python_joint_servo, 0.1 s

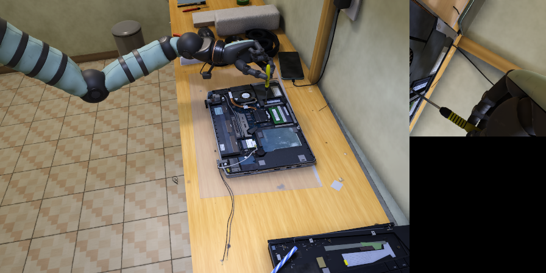R joints -19 30 78 44 -23 -98, 710 -2 121, 50 -85 -18, 86 51 -1, 4, tips 14 36 124, 21 55 125, 5 54 125, -12 43 56, -28 40 51. Torso joints 223. Base. Camera 495 -667 610, 2 69 -73, 99 -12 -8
arm.servo_j([-0.323, 0.532, 1.367, 0.775, -0.395, -1.703])
arm.gripper.move(0.004)
arm.move_thumb(0.014, 0.036, 0.124)
arm.move_index(0.021, 0.055, 0.125)
arm.move_middle(0.005, 0.054, 0.125)
arm.move_ring(-0.012, 0.043, 0.056)
arm.move_little(-0.028, 0.040, 0.051)
torso.move(0.223)
base.move(0.000, 0.000, 0.000)

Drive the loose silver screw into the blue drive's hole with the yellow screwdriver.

arm.servo_j([-0.388, 0.659, 1.140, 0.994, -0.290, -1.670])
arm.gripper.move(0.000)
arm.move_thumb(0.020, 0.069, 0.107)
arm.move_index(0.019, 0.036, 0.116)
arm.move_middle(0.005, 0.039, 0.115)
arm.move_ring(-0.012, 0.043, 0.057)
